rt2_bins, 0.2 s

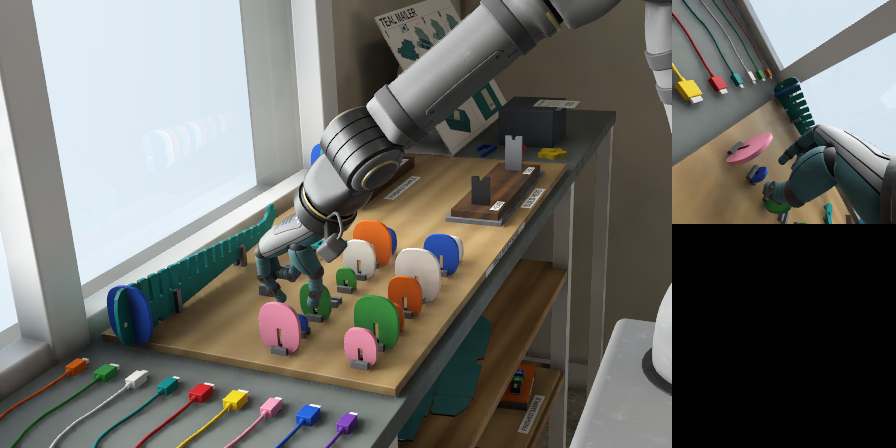R 493 79 59, 0 -25 -97, 100 0 0, 16, tips 13 20 104, 12 59 105, 5 36 62. Base. Camera 52 847 457, 42 -84 -34, -90 -43 -6

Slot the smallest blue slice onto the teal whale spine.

0 128 128 128 128 128 128 204 128 128 128 128 128 128 128 128 128 128 128 128
